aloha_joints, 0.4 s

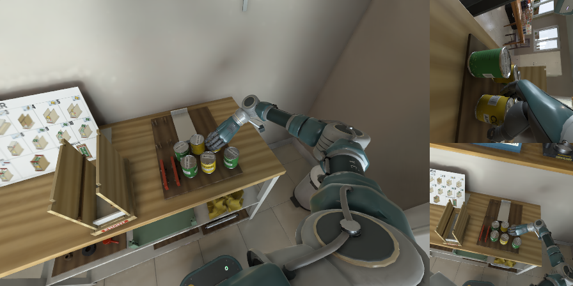R joints 51 58 -63 73 126 -72 -146, 554 -246 881, 50 40 -77, -64 77 -1, 80, tips 15 -1 124, 21 94 126, 4 94 125, -12 95 121, -28 96 107. Torso joints 730. Base. Head -25 50. Camera 123 -38 1447, 57 -27 -77, -43 -90 0
[0.898, 1.005, -1.099, 1.274, 2.204, -1.254, -2.548, 0.83, 0.015, -0.001, 0.124, 0.021, 0.094, 0.126, 0.004, 0.094, 0.125, -0.012, 0.095, 0.121, -0.028, 0.096, 0.107, 0.730, 0.000, 0.000, 0.000, -0.443, 0.879]

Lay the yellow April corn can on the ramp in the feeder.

[0.900, 1.004, -1.099, 1.274, 2.204, -1.255, -2.547, 0.73, 0.015, 0.005, 0.124, 0.021, 0.091, 0.126, 0.004, 0.089, 0.125, -0.012, 0.089, 0.121, -0.028, 0.092, 0.109, 0.730, 0.000, 0.000, 0.000, -0.443, 0.879]
